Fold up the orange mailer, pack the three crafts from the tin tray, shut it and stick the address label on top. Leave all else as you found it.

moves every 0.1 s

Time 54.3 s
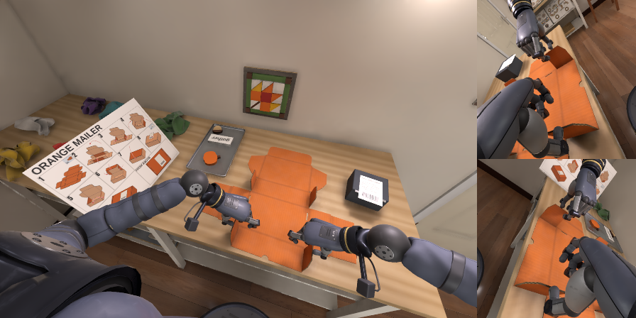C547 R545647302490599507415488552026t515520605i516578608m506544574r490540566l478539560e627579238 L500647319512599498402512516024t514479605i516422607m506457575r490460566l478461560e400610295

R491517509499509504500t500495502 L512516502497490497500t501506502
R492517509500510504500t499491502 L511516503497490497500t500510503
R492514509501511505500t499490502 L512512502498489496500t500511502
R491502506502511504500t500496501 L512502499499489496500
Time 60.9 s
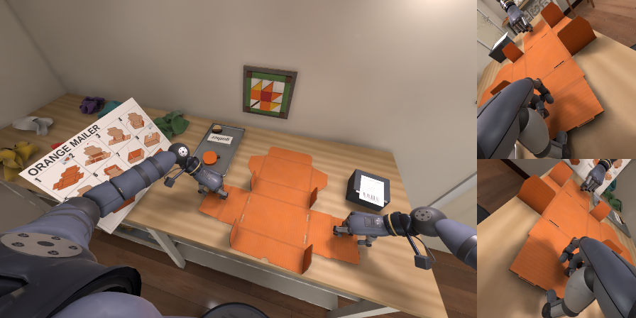C547 R588661312494600502406494535033t516514608i516578608m506544574r490540566l478539560e625580237 L474661354506600498406507534032t516487608i516422607m506457575r490460566l478461560e403604305

R491480503t499504498 L508480497t499496498
R486478505e503489503 L513478495
R483478506t499504497e503488504 L516479494t499495498
R487486504 L512487495t499495498
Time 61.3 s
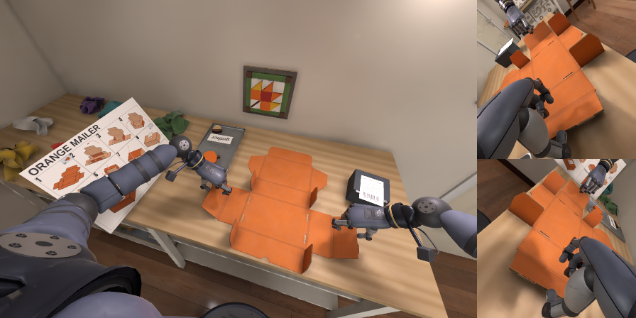C547 R584651314494600502406494535031t516515607i516578608m506544574r490540566l478539560e627575237 L478651353506600498406507534031t516485607i516422607m506457575r490460566l478461560e402602307

Rt498504498 L507496498
L504501499t499497498
L503502499
Lt498498499
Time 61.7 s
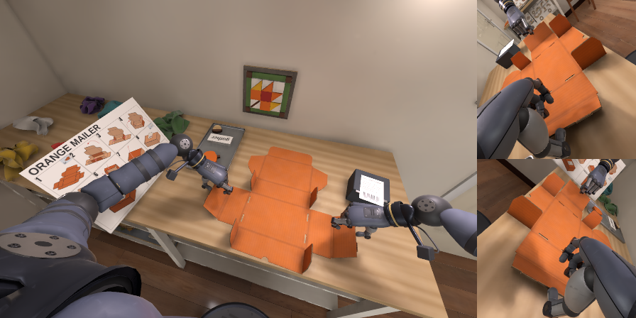C547 R583651314494600502406494535030t516517607i516578608m506544574r490540566l478539560e627574238 L479650353506600498406507534028t516483606i516422607m506457575r490460566l478461560e402602307

R496501502 L504502499
R492500503t499501499 L509501497
R488500504501499503500 L514500495499500498500
R485502505503499508500 L516502494496500492500t498499499
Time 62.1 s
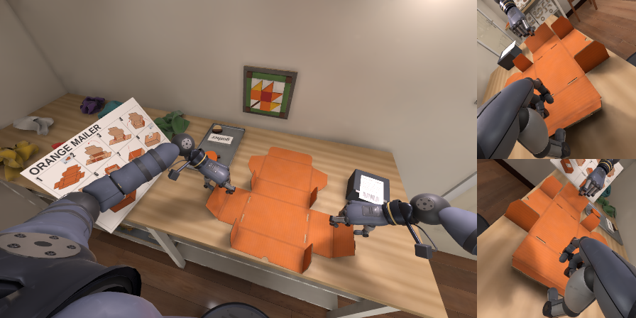C547 R581649316492600504407491534030t516516607i516578608m506544574r490540566l478539560e627574239 L482648352509600498406509534029t516483606i516422607m506457575r490460566l478461560e403602308

R484505506504499514500 L516506494494501486500t499499500
R487510505504499517500 L512511496493501484500t499500500
R491515504504500517500t500499500 L509516498492501484500
R494519504504500515500t501496501 L507520499493501486500t501504501
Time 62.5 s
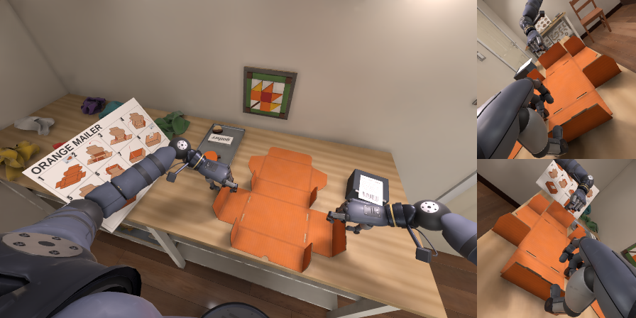C547 R577647318471595513411469533023t514524604i516578608m506544574r490540566l478539560e626580238 L486647352531595491411532533022t514476604i516422607m506457575r490460566l478461560e405606307

R495524503503499512500t501493503 L507525499494501490500t501507502
R495529503t501488504 L507530500t502513504
R494526505t501488503 L509523501t501511502
R494512503499500498500e496501509 L506510498501500502500t501506501
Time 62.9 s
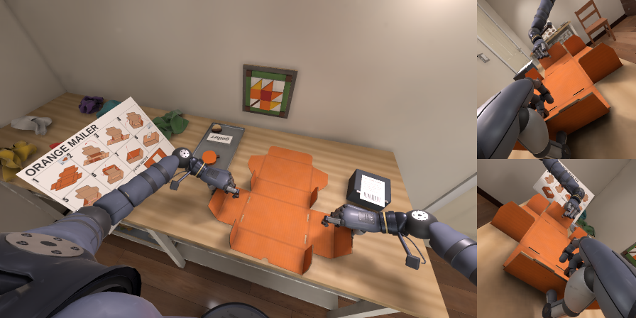C548 R574656317464592513413462532034t516513608i516578608m506544574r490540566l478539560e622587234 L488656348535593486413538532033t516488608i516422607m506457575r490460566l478461560e407610301

R492505499498500495500t500497500 L505505494503500505500
R493496500498500494500t500499500 L505497496503500506500t501501500
R494490502498500493500t500501499 L506490498502500506500t501499499
R493485504497500492500t500502499 L508486499502500507500t500497499
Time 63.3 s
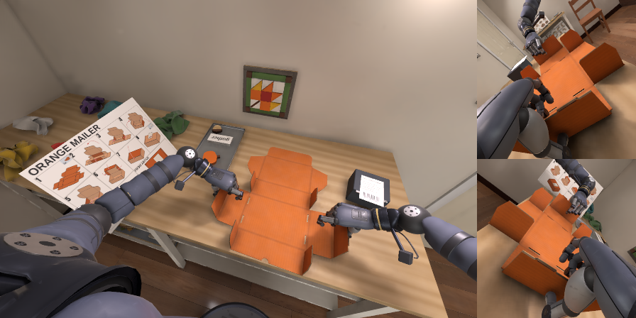C547 R571654318474596510410472533035t516511608i516578608m506544574r490540566l478539560e623584238 L491654348526596490410528533035t517489608i516422607m506457575r490460566l478461560e408609303

R489482504497500491500t500503499 L511483497503500509500t500496499
R486482504496500489500t500503499 L513481495504500511500t499496499
R484482505496500489500t500504499 L515481493504500511500t499496498
R482484506496500490500t500504498l501499500 L517484493504500510500t499496498l501501500
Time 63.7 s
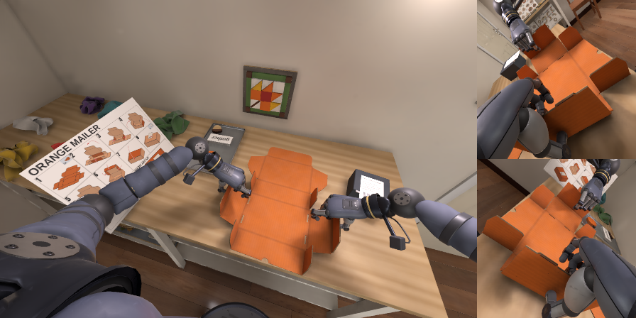C547 R567647320488599505407487534034t516513608i516578608m506544574r490540566l478540560e624576244 L495647346513599495407513534033t516487608i516422607m506457575r490460566l478460560e409606309

R480487507496500490500t500504498e496480523 L520487493503500510500t499496498
R477489508496500489500e492481528 L523490492503500511500
R475492508496500489500t499504498e488481532 L525493491504500511500t499497498
R474495509496500489500e484486533 L526495491504500511500
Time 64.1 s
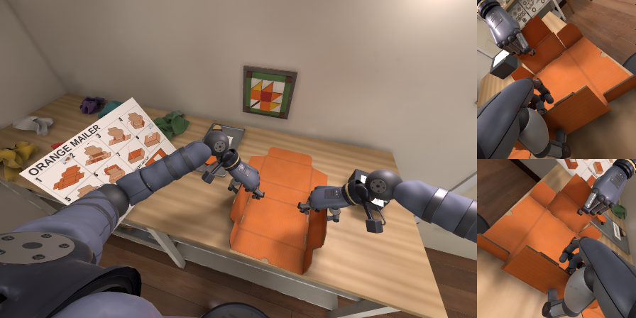C547 R558642323507600498406507534030t516516607i516578608m506544574r490540566l479539559e621567256 L504642343494600503407493535030t516484607i516422607m506457575r490460566l479461559e417604315

R477497508497500493500e486492525 L523497492502500508500t499497499
R491498503500500503500e499502501 L509497497499499497500t499498499
R507498497504501512500e511511479 L493497502496499488500t499499499
R517498493506501516500 L482498505494500484500
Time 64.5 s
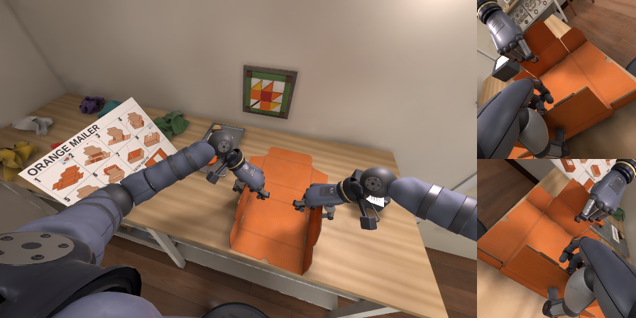C547 R556640323500600500406500534029t516517606i516578608m506544574r490540567l479539560e620567257 L506640342500600500406500535028t516483606i516422607m506457575r490460566l479461559e419605315

R524499491506500517500 L477499508494500483500
R532504489506500517500t499499500 L469503512494500483500t500501500
R537509487505500514500 L463509514495500486500
R539513487503500508500 L462513513497500493500
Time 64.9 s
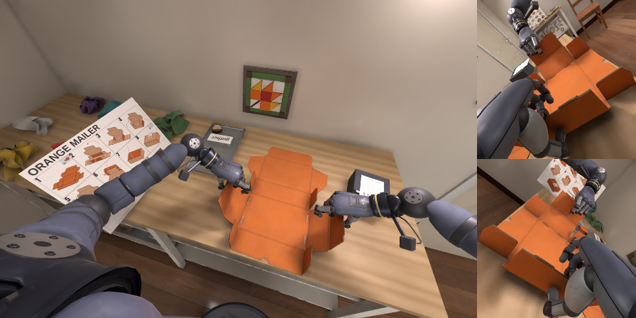C547 R569643319478597508409477533029t515517607i516578608m506544574r490540567l479539560e626576241 L493642347522597492409524534029t516483607i516422607m506457575r490460566l479461560e407605308

R537514487t500499500e505503480 L463514512499500498500t500501500
R533513488 L466513512
R528505490499500498500 L471505510500500502500
R517486491497500494500t501499500 L481482504502500507500t500501500
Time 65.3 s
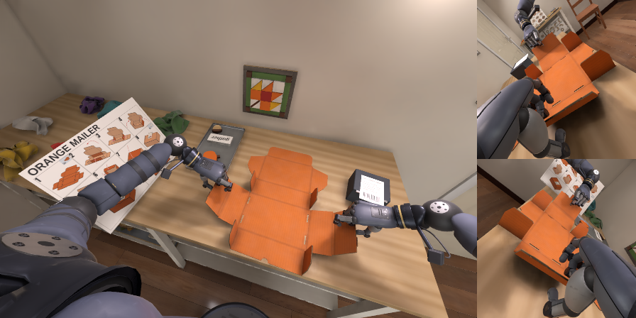C547 R583646314479597508408478533030t515516607i516578608m506544574r490540567l479539560e627576233 L479645351521597492409523533029t516484607i516422607m506457575r490460566l479461560e401603305

R505470492497500491500t501506500i500495500 L493466497505500510500e485478508
R493475489497500492500t502511500i501489500 L506471491507500507500
R485486485497500494500i501489500 L519484486507499503500
R477493483498500496500t500502499i500497499m500500499r500500499l500500499 L533491482507499501500
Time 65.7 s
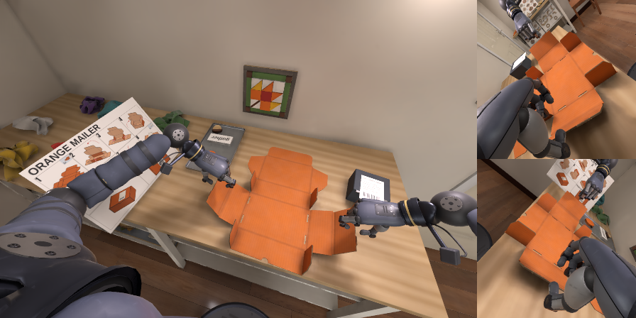C547 R579636308490599504407489534015t517526607i517568608m506544574r490540567l479539560e630569230 L484634348512599502407511534030t515484607i516422607m506457575r490460566l479461560e397597307

R470496481499500497500t499495500i500501500m500499500l500501500e502492496 L542494479507500501500
R467498480499500498500t500497500i500499500e502493497 L545495479506500501500
R466498481500500498500t501502500 L545498480505500501500
R466501483 L543504481503500502500
